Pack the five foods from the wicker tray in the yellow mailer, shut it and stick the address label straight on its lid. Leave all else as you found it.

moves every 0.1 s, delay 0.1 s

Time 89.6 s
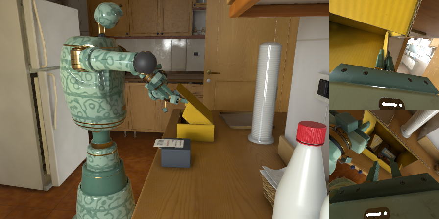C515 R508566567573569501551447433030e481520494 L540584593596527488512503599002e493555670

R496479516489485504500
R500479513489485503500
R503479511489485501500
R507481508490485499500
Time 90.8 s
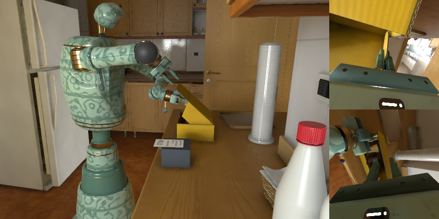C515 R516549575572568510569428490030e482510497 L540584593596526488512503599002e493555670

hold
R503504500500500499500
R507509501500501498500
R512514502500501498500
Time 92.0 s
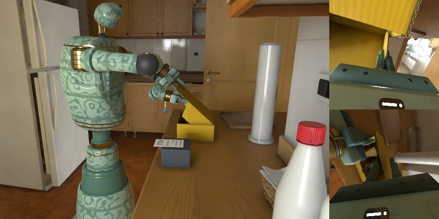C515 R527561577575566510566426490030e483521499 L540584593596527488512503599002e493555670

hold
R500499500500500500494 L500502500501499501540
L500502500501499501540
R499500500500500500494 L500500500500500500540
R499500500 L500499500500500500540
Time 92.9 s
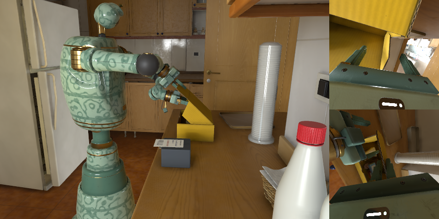C515 R528561576575566510566426490013e483522499 L541584593596527488511503599095e493555670

R499500500500500500497
hold
L498499500
L491499502
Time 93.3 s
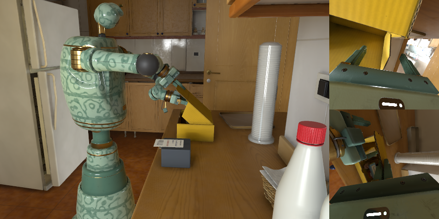C515 R527561576575565510566426490003e483522499 L541584593596527488511503599095e493555670

R500500500500500500497 L482499503
L468498506e490513506
L461499511500501501500e487514511
R499500500499500498504 L471506524496505503500e488496533
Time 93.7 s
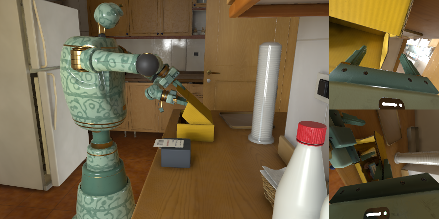C515 R527561576575565510566426490002e483522498 L533584594595527488511503599095e491559671

R499501500499500495500 L488513536492510506500e490472554
R499502501498501490500 L503516541490513508500e489456561
R499504501497501486500 L513515538489514508500e485453556
R499505500497500483500 L520511530489514509500
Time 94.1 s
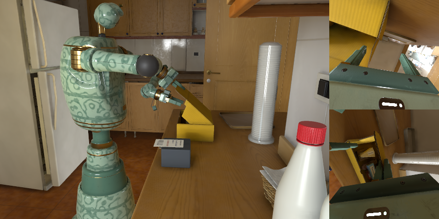C515 R527561576580559509560421491002e483523499 L526588607591533474523514596095e486550690

R499505500497499482500 L525508523490514509500
R500505500497499482500 L530504515490513509500
R501505500497500481500 L534501508490514510500
R502505500497500481500 L537496499489514510500
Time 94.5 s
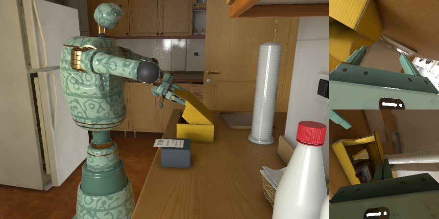C515 R526563577592538507539408494002e483531501 L536592617579537451538532587095e479535705

R503505499496500481500 L539494492489514510500
R503505499496500481500e499512508 L540492485490513510500
R504505499496500481500e500511509 L540491481490513511500
R504504499497500481500e500511509 L537492478490513511500
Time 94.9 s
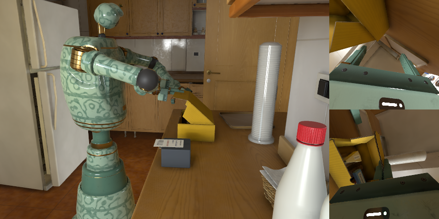C515 R526565577599512506512401498002e482538504 L552590615561538431548551571095e480535704

R505504499497500481500 L533494477489513511500
R505504499496500481500 L529493475488513510500
R505505499496500481500 L522494476489512510500
R505505499496500482500 L515497479490511510500
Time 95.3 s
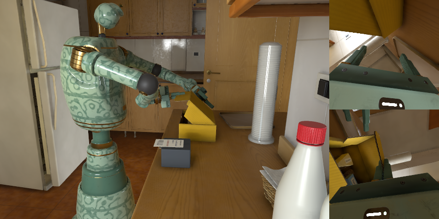C515 R528567576599484506484401502002e482544508 L567587605541534415551568552095e487547690

R506504499497500483500 L510499484490510509500
R506504499497500483500 L506501489492508507500
R506504499497500484500e498509511 L503501493495505505500
R504503499497500489500
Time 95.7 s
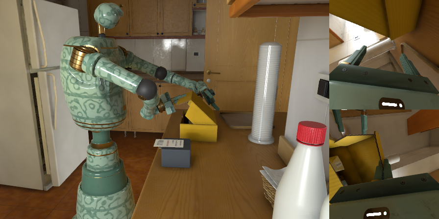C515 R530569576591459507458409506002e480550513 L572586598523526406548581534095e495550674

R502502499498500493500 L500500499499501501500
R501501500
R501500500499500499500 L500500500
hold
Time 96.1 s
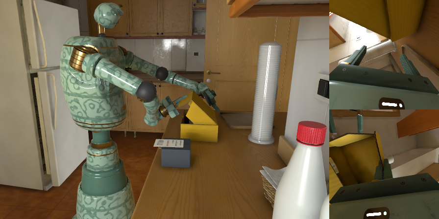C515 R531569576585448508448415507002e480552515 L573587597520524405547583531095e496550670

hold
L500501494
L500503486
L501505476
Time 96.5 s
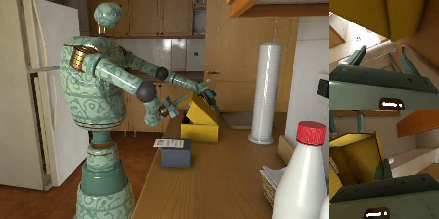C515 R531570576585448508448415508002e480552515 L573587597520524405547583531095e496550669

L501506470501500500500
L498507469
L495508474
L493507483500500500500
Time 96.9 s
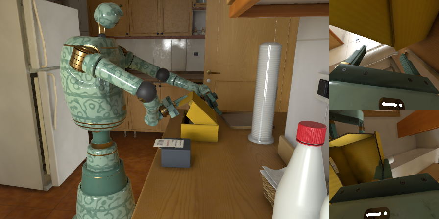C515 R531569576585448508448415508002e480552515 L573589585520525405547582532095e498551661

L493505490
L495503496
hold
hold
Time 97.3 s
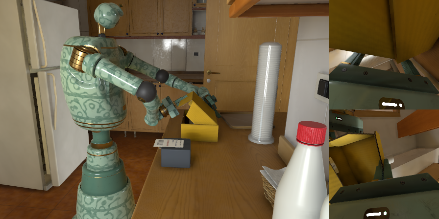C515 R531569576585448508448415508002e480552515 L570592580520525405547582532095e497553659

hold
R510505497500500504540 L500499500
R519510495501500509540 L500499500499501500500
R515510495501500514535
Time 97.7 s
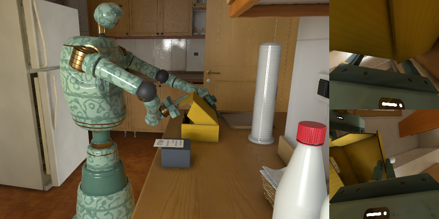C515 R534571575587452508451413507027e480551515 L570592580520525405547582531095e497553659

R505506498502501517500e505485493
R499505499503502519500e504486493
R499506500504503520500e503489493
R499506500504503520500e502491493 L500500499
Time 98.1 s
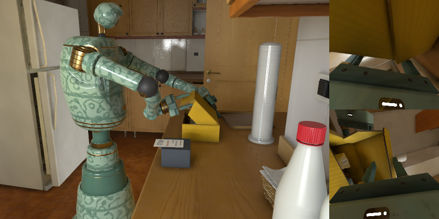C515 R536573575596473505473404504047e482546513 L570592580519524405548582530095e497553658

R499505501503503520500e502491494
R500504501503503519500e502490495
R500505500503503520500e502490495
R500506500503503520500e502490495 L499500499500500500500
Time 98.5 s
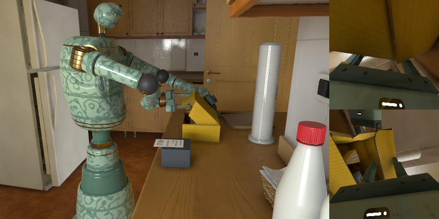C515 R535574575600499499499400500047e483543510 L570591580519524405548582530095e497553658

R500506501503503520500e502490496 L499501499501500499500
R500507501502503520500e503489497
R499507501502502520500 L498501499500500499500
R498507501502502520500 L498501500500501498500
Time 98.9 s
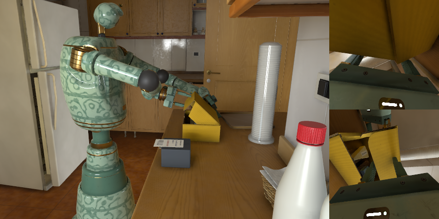C515 R534576575596527495527404497047e483539508 L570592580520525405549581531095e497553658

R498507501502503520500 L498501500501501497500
R498509501501503520500 L498502499501501497500
R497511502501503521500 L497503499501501496500
R497513502501504522500e503491504 L496503499501502494500
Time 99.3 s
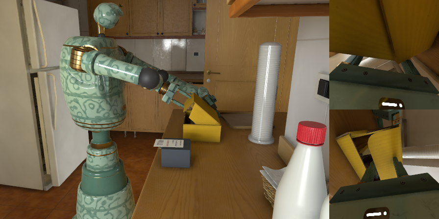C515 R532577575586550491550414493049e484537508 L570592580520524405555578531095e497553659

R497516502501503522500e503492504 L495504500501503493500
R497519502502502521507 L494505500502503492500
R495520502503500519500 L494505500502502492500
R495521502502500514500 L494506500502502492500
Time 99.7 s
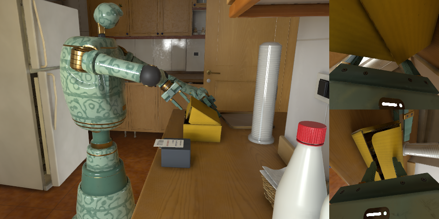C515 R529583575568572489571431489046e485534510 L568592580520524405566568531095e496554660

R497522502501500509500 L495506500502503493500
R498522501 L495506500502503493500
R498520501 L495506500502502493500
R494517502500499502500 L494507500502502492500
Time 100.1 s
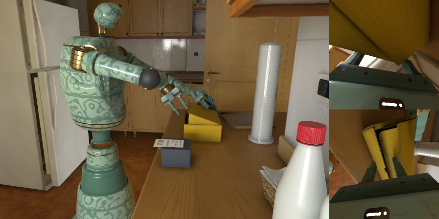C515 R526591576561579490578439488046e484537510 L567594580520524405576558530095e495556661

R489513503500499503500 L494507500502503491500
R483508504501499503500 L495506500502503492500
R479502504 L496505500502502495500
R485492502500500502500 L498503501501500497500
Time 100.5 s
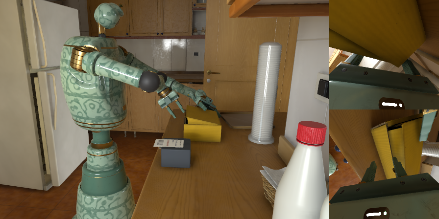C515 R521596577558581491580441488047e484540510 L566595580519524405584547529095e494557662

R496483500 L498503501501500499500
R505471500
R510462498 L499503500
R516459496
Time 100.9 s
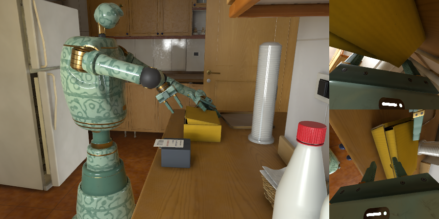C515 R520587577557582491581443488047e485536510 L565596580519524405584546528095e494558663

R522462494
R531475489
R536489486
R531497487
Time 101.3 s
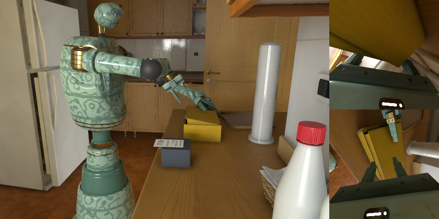C515 R531574574556582491581443488047e486527508 L565596580519524405584546528095e494558663

R521499491
R511499495
R503500498500500499500
R500500500
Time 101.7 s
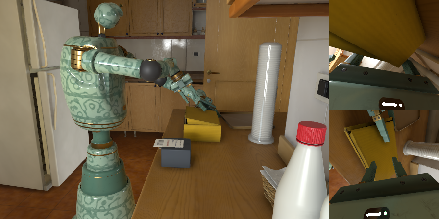C515 R539573570557582491581443488047e485528506 L565596580519524405584546528095e494558663

hold
R500501500
R502507500
R504516499501499500500
R506524498501498500500
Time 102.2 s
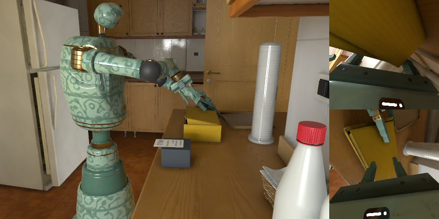C515 R539574570557582491581442488047e485529506 L565596580519524405584546528095e494558663

R507530497501498500500
R507528498500498500500
R504523499 L499502501
R502516500500499499500 L499496506
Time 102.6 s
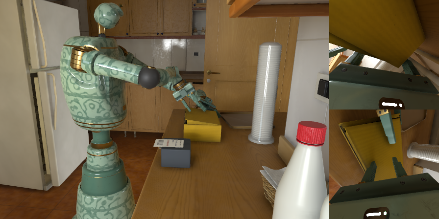C515 R542586569557582493581443490047e484536506 L565596580519524405584545529095e494558663

L500489514
R500492499 L502479525500500499500
R499481497 L502473531501501498500
R495478483500499498500 L500476524503505493500
